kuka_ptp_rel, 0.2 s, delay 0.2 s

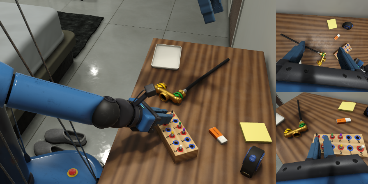R joints -24 0 62 74 -20 95, 492 44 827, 59 62 -52, 72 -69 0, 15. L joints 13 14 104 17 -95 162, 585 261 1060, 42 -21 -88, -22 -97 13, 94. Torso joints 820. Camera 551 -576 1437, -17 75 -64, 97 23 1

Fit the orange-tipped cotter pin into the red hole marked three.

R: PTP_REL {A1 0.80, A2 -3.62, A3 8.54, A4 -9.31, A5 -3.20, A6 9.81}
R: GRIP(54.6)
L: PTP_REL {A1 0.01, A2 0.03, A3 -0.06, A4 0.01, A5 0.02, A6 -0.02}
